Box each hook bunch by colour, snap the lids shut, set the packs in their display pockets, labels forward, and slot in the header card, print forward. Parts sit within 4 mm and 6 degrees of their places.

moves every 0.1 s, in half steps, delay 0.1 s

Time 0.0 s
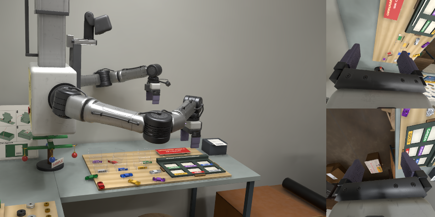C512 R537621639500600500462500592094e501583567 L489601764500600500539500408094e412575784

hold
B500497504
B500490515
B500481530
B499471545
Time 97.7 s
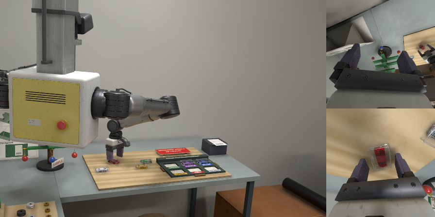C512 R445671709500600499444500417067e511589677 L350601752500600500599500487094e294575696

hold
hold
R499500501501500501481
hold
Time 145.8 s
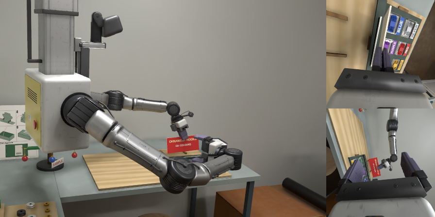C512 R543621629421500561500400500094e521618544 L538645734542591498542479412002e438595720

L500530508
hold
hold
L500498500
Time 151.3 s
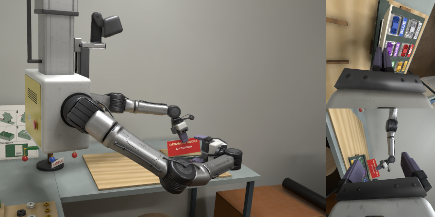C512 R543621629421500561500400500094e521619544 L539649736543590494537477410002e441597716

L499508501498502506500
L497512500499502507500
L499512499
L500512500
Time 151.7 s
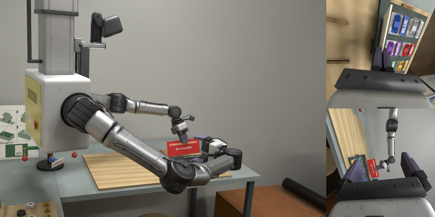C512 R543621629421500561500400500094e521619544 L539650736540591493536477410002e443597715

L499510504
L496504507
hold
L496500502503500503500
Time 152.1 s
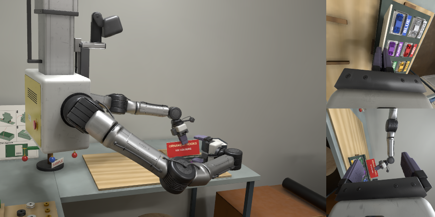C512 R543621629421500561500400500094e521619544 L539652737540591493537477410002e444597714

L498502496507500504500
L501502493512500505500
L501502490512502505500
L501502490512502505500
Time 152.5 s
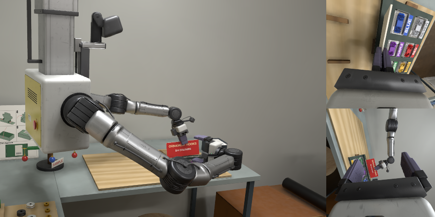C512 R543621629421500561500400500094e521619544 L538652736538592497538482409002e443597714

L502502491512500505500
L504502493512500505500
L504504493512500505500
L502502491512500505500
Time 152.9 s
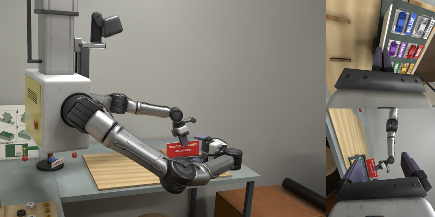C512 R543621629421500561500400500094e521619544 L539653734535594505538491408002e444597713

L502504491509500505500
L505506494506500505500
L505510497503500505500
L504510498500500506500
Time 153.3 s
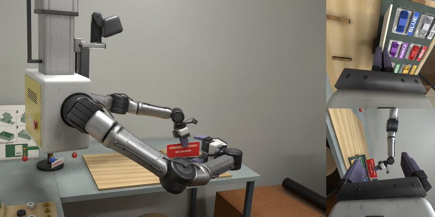C512 R543621629421500561500400500094e521619544 L539654733531594511538498408002e446596711

L503512500
L501512499
L501512499501500501500
L501512499
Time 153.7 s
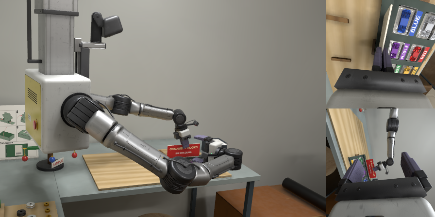C512 R543621629421500561500400500094e521619544 L540656733529595511538499408002e449597707

L501512501499500501500
L500508500
hold
hold
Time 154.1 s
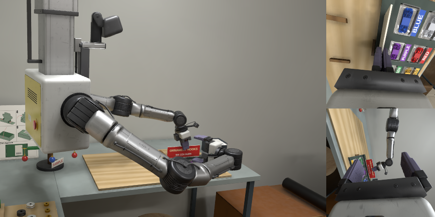C512 R543621629421500561500400500094e521619544 L540658733528595511538500407002e451598705

hold
L500500500500500500518
hold
hold
hold
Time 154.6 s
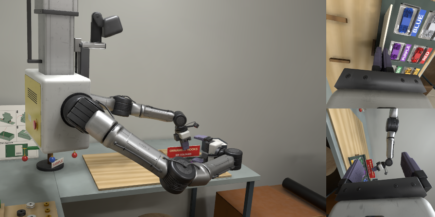C512 R543621629421500561500400500094e521619544 L540658733528595511538500407005e451598705

hold
hold
L500496500
L500470500
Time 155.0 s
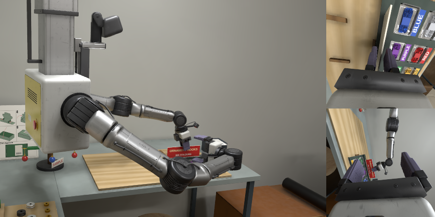C512 R543621629421500561500400500094e521619544 L540658733528595511538500407020e451598705

L500436500500500500540e484464534
L487412499500500500540
L469408499500500500540
L446414497500500500540
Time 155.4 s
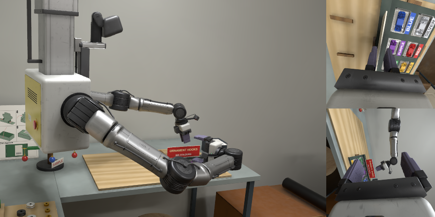C512 R543621629421500561500400500094e521619544 L539645732528595511538500408020e447592711

L433422494500500500540
L436434494499500501540
L447444493499502501540e443470546
L469466496499502501540
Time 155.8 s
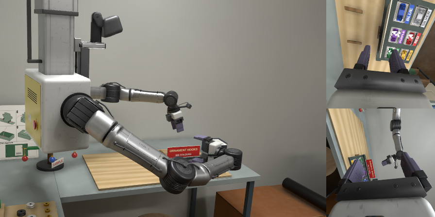C512 R543621629421500561500400500094e521619544 L526630731528595511538500408054e433585727

L486488498500500500536
hold
L501500499
hold
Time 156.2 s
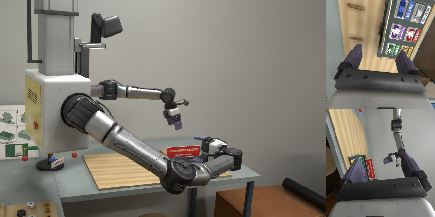C512 R543621629421500561500400500094e521619544 L524627731528595511538500407090e429582730

hold
hold
L501500501
hold
hold
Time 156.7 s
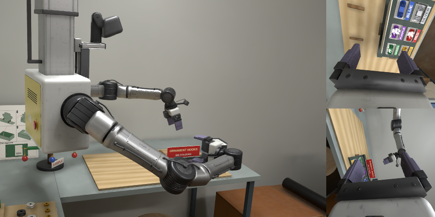C512 R543621629421500561500400500094e521619544 L524627731528595511538500407094e429582730

hold
hold
hold
hold
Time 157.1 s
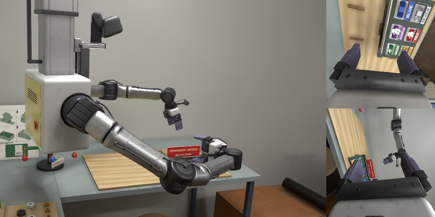C512 R543621629421500561500400500094e521619544 L524627731528595511538500407094e429582730

hold
hold
hold
hold
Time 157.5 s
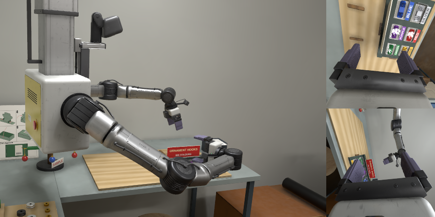C512 R543621629421500561500400500094e521619544 L524627731528595511538500407094e429582730

done
